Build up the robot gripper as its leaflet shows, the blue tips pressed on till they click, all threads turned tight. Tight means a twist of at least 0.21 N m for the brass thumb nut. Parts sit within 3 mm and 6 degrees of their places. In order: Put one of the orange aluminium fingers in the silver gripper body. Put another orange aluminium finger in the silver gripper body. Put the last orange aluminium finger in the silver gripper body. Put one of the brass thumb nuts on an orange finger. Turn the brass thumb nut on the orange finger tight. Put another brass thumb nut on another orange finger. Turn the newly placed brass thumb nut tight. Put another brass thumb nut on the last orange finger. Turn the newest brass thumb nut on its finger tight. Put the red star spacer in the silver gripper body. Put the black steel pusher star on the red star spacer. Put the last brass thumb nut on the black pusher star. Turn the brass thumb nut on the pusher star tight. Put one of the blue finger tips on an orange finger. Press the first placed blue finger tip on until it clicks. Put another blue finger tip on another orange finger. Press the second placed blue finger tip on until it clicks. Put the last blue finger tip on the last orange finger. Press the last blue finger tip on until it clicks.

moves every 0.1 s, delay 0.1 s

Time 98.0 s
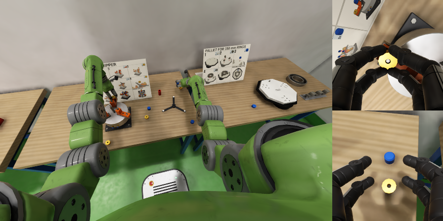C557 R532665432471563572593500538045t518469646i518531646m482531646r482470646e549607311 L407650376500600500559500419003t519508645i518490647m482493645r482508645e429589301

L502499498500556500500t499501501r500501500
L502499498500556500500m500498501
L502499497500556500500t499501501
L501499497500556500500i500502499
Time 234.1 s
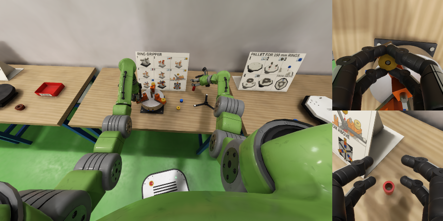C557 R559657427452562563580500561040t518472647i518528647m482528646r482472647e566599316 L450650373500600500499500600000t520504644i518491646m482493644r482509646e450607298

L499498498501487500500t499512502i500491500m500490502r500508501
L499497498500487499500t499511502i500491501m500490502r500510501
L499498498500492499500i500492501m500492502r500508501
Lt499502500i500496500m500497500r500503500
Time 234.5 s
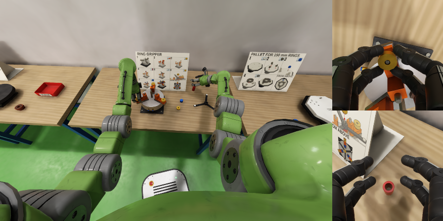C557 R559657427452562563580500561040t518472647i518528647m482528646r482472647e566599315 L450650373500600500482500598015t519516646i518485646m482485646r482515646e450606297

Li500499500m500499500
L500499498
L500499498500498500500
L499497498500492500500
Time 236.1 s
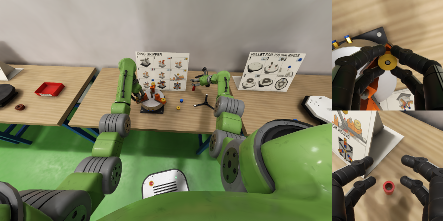C557 R559657427452562563580500561040t518472647i518528647m482528646r482472647e567599316 L450650373500600500408500540006t518511646i518489647m482488647r482512647e450602296

Lt500487493i500520489m500520489r500481490
Lt500490495i500516492m500517491r500484492
L499498499501503500500m500515493
L499498499501521500500m500515493r500485493
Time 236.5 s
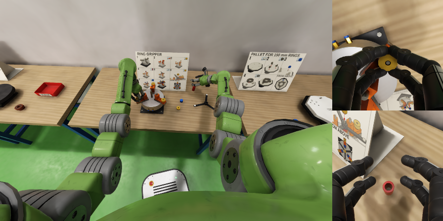C557 R559657427452562563580500561040t518472647i518528647m482528646r482472647e566599315 L450650373500600500408500540000t519508645i518493645m482493645r482509645e450602296

L499498498500540500500t500490495i500517491m500517491r500483491
L498498499500550500500t499489494i500520489m500518490r500480490
L498497499500552500500t499488494i500522488m500518490r500480489
L498496499500552500500t498492496i500522489m500515492r500480490
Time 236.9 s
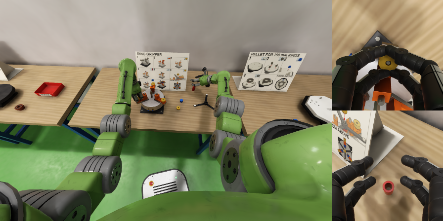C557 R559657427452562563580500561040t518472647i518528647m482528646r482472647e566599315 L450651373500600500446500584000t520502642i518493644m482499642r482507644e450604296

L498496499501548500500t498495498i500520490m500513493r500481491
L498497499501531500500t498500501i500519491m500509495r500483492
Lt498503503i500516494m500506498r500486495
L498498501500503500500t498505504i500513495m500502500r500490497
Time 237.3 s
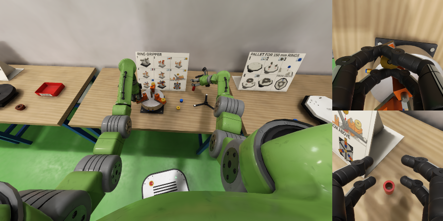C557 R559657427452561563580500561040t518472647i518528647m482528646r482472647e566599316 L450650373500600500498500600000t520496640i518490646m482501642r482508645e450607298

Lt498507504i500512496m500499501r500493498
L498499501500500500500t499508505i500512496m500499501
L498499501500495500500t499511505i500508497m500495502r500498499
L498499500500490500500t499518506i500500498m500487503r500505500
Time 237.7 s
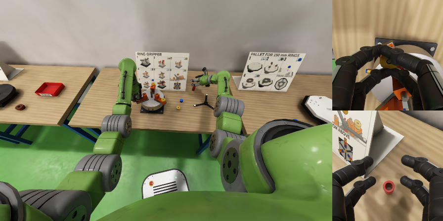C557 R559657427452561563580500561040t518472647i518528647m482528646r482472647e566599316 L450650373500600500497500600000t521496640i518488648m482501644r482508646e450606298

L498498500501487500500t499521506i500495498m500482503r500510501
L498498501501487500500t499523506i500493499m500483502r500510501
L498499501500492499500t499523506m500487501r500509501
Lt498511502m500495500
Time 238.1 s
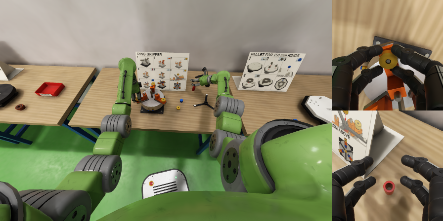C557 R559657427452562563580500561040t518472647i518528647m482528646r482472647e567599316 L450650373500600501480499598016t520516646i518484646m482484646r482517647e450605297

Lt499501500m500499500r500501500
Lt499497500m500502500
L500498497t500496500
Lr500499500
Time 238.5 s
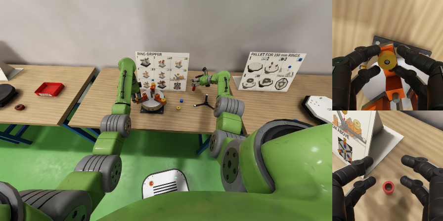C557 R559657427452562563580500561040t518472647i518528647m482528646r482472647e567599315 L450650373500600500479500598022t519520647i518482647m482481646r482519647e450605297

hold
L499499498
hold
hold
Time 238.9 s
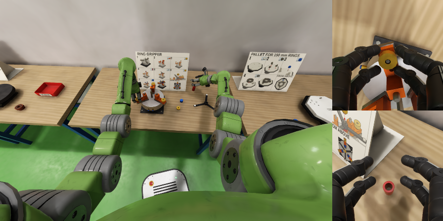C557 R559657427452562563580500561040t518472647i518528647m482528646r482472647e567599315 L450649373500600500479500598020t519518647i518482647m482482646r482518647e450605297

hold
L500497498500492500500
L499495498500482500500
L499496498500472500500
L499498499500465500500
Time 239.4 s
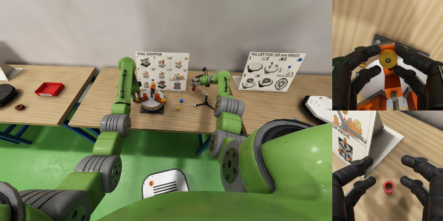C557 R559657427452562563580500561040t518472647i518528647m482528646r482472647e567599316 L450649373500600500467500594020t519518647i518482647m482482646r482518647e450604297

L500499499500462500500
L499499498500461500500
L500499498500461500500
L499500498500462500500t500497500i500503500m500503500r500497500
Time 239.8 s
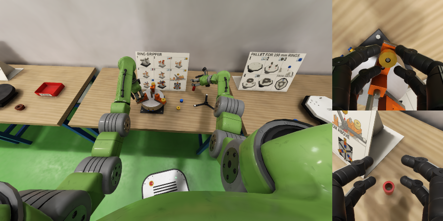C557 R559657427452562563580500561040t518472647i518528647m482528646r482472647e567599315 L450648373500600500423500563020t519518647i518482647m482482646r482518647e450601296

L499503498500469499500t500495500i500505500m500505500r500494500
L499505499501478499500t500495500
L500504500500488500500t500495500i500505500m500499501r500494500
Lt500496500i500505500m500499500r500499500e501511504
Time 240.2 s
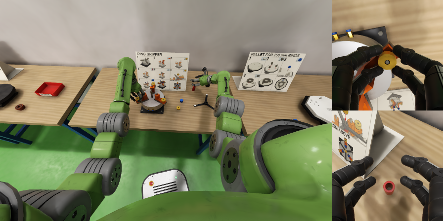C557 R559657427452562563580500561040t518472647i518528647m482528646r482472647e567599316 L450649373500600501402500522012t519514647i518486647m482486647r482514647e450600296

Lt500494497i500509496m500511496r500489495
Lt500487493i500519490m500522490r500478489e500508502
Lt500484491i500523487m500528486r500473485
L500501498t500488493i500520489m500523487r500477487
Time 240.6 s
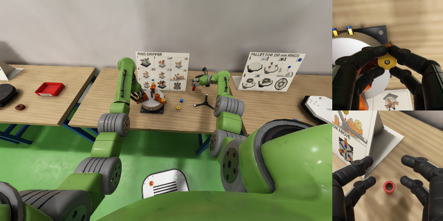C557 R559657427452562563580500561040t518472647i518528647m482528646r482472647e567599316 L450650373501600501402501519000t519506644i518493644m482490645r482509645e450601297

Lt499487493i500521489m500523487r500476487
L499500498500504500500
L500500498500522500500t499487493i500521488m500523487r500475486
L500500498500542501500
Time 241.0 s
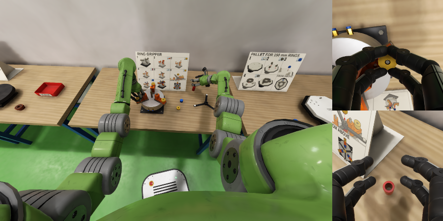C557 R559657427452562563580500561040t518472647i518528647m482528646r482472647e567599316 L450650373501600500402500521000t519505644i518493644m482492645r482508645e450602296

L499500498500552501500i500521489r500477487
L498499498500554500500t498491496i500521490m500516491r500478489
L497499498501554500500t498497499i500519491m500511494r500480490
L497499499501554500500t498500501i500518492m500508496r500483492
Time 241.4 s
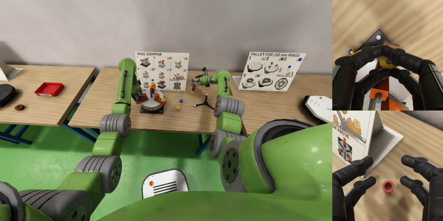C557 R559657427452562563580500561040t518472647i518528647m482528646r482472647e566599316 L450650373500600499438501578000t520496639i518491645m482500642r482507645e450604297

L497499500500554500500t498504503i500516494m500504499r500485494
L497500500500551500500t498508505i500513496m500500501r500489496
L498502500500532500500i500509497m500499501r500493498
R499500500 L498503500500512500500t498510505i500508497m500496502r500494497
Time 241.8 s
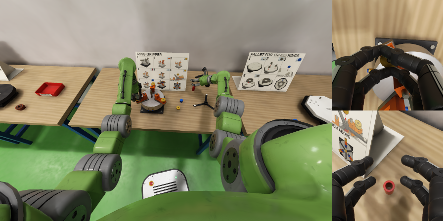C557 R559657427452561563580500561040t518472647i518528647m482528646r482472647e566599317 L450649373500600500502500600000t520496640i518490646m482500642r482508646e450606298

Lt498508505i500507498m500495503r500493498
Lt498509505i500506497m500494503r500494498
Lt499510505i500506497r500494498
L498504499500495500500t499512506i500504498m500491504r500497498
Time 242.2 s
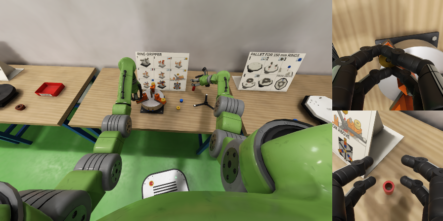C557 R559657427452561563580500561040t518472647i518528647m482528646r482472647e566599316 L450649373500600500521500598000t520496640i518488648m482500642r482511647e450607298

L498503499500489500500t499518507i500498499m500486505r500502499
L498503498500487500500t499520506i500495499m500483504r500507499
L498503498500487500500t499520506i500495499m500482505
L498503498499492500500t498518504m500481504
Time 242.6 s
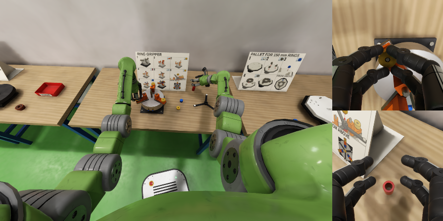C557 R559657427452562563580500561040t518472647i518528647m482528646r482472647e566599316 L450649373500600501507499600010t520511645i518485647m482495642r482515646e450606298

L498501498t499507501m500484504e499505502
Lt499500500m500497501
Lm500502500
L500497497m500504499
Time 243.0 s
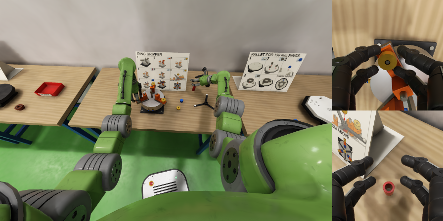C557 R559657427452562563580500561040t518472647i518528647m482528646r482472647e567599315 L450650373500600500502500600022t518520647i518482647m482478647r482518646e450607297

L500489498t500498500
L499480498
L499477499m500501500
L499480498500496500500
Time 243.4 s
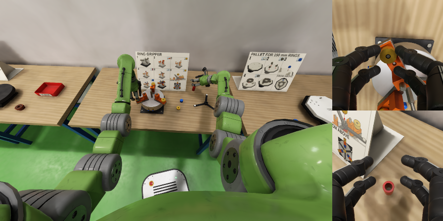C557 R559657427452562563580500561040t518472647i518528647m482528646r482472647e567599316 L450644373500600500502500600020t518518647i518482647m482481646r482518646e450604298

L499488498500479500500
L500496498500462499500
L499499498500453499500
L499499498500452500500
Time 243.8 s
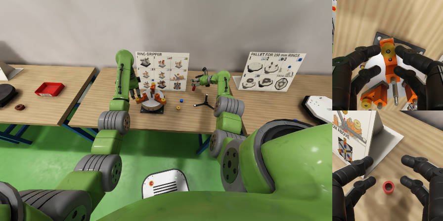C557 R559657427452562563580500561040t518472647i518528647m482528646r482472647e567599316 L450640373500600500464500593019t518518647i518482647m482482647r482518646e450600298

L499499498500452500500
L500499498500452500500
L499499499500452500500
L499499499500452500500
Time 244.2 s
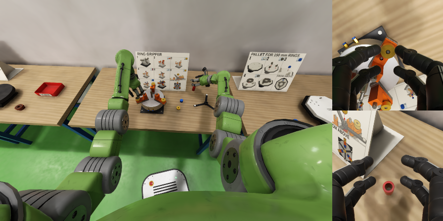C557 R559657427452562563580500561040t518472647i518528647m482528646r482472647e567599316 L450640373500600500411500546019t518518647i518482647m482482647r482518646e450596297

L499499498500452500500
L499499498500451499500
L499499498501452499500e499495501
L499499499501452500500
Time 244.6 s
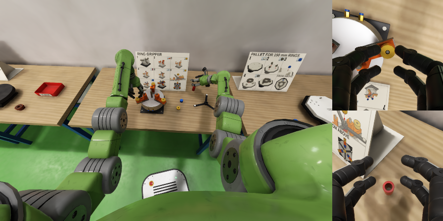C557 R559657427452562563580500561040t518472647i518528647m482528646r482472647e567599316 L450640373500600500401500484019t518518647i518482647m482482647r482518646e450591296

L500500498500452500500
L499499498500454499500
L496500498499467498500
L492501497498481496500
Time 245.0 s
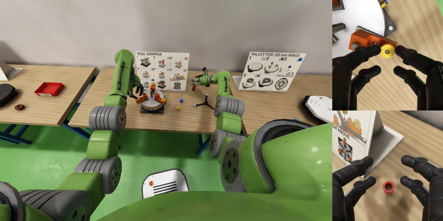C557 R559657427452562563580500561040t518472647i518528647m482528646r482472647e566599316 L450640373500600500440500420019t518518647i518482647m482482647r482518646e450588295

L488501497497486494500
L486501497497485493500
L486502497497484492500
L486502496497483492500
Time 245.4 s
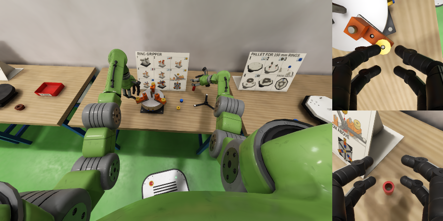C557 R559657427452562563580500561040t518472647i518528647m482528646r482472647e567599316 L446641372508600497458501409019t518518647i518482647m482482647r482518646e446584296

L486502496497483492500
L486501496498484491500
L486502496499484491500
L486502496499484492500
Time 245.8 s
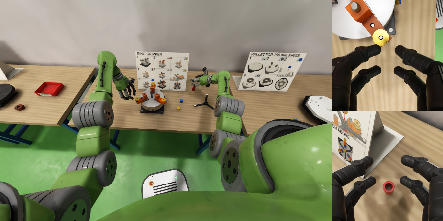C557 R559657427452562563580500561040t518472647i518528647m482528646r482472647e567599316 L440642371523597497485501401019t518518647i518482647m482482647r482518646e440582296

L486502496500483492500
L486502496501483492500
L486503495501484491500
L486502495501484491500
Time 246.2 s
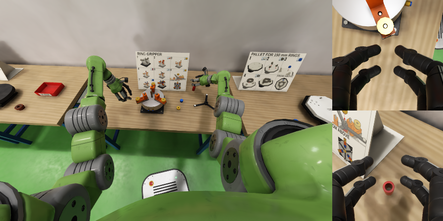C557 R559657427452562563580500561040t518472647i518528647m482528646r482472647e567599316 L436643370533594504507501400019t518518647i518482647m482482647r482518646e434585293

L486502495502483492500
L487502496502483492500
L487502496503484492500
L487502495503484492500
